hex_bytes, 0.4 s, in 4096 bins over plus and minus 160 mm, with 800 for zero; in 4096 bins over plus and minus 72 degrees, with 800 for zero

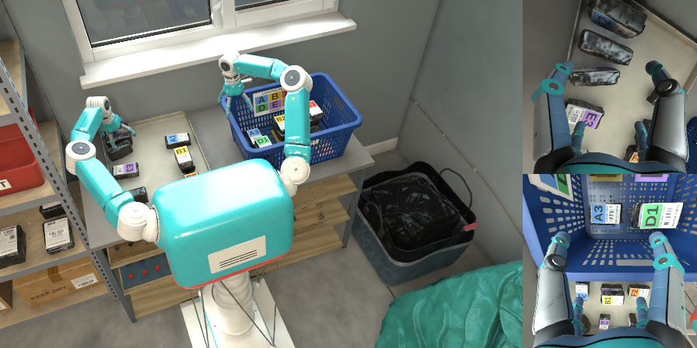R -109 1185 1440, 5 100 1, -39 3 -92, 126, tips 0 -73 123, 73 0 123, 0 73 123, -73 0 123. L -609 1300 1389, 8 96 27, 4 -27 96, 122, tips 0 68 123, 68 0 123, 0 -68 123, -68 0 123. Base. Camera 1447, 0 75 67, 100 0 0

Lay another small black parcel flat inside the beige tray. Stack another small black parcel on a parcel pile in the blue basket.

44CBFC8947F17E98010008008008008008008008008008008008008008B07FE8277E0800866071800800800800800800800800800800800800800800800
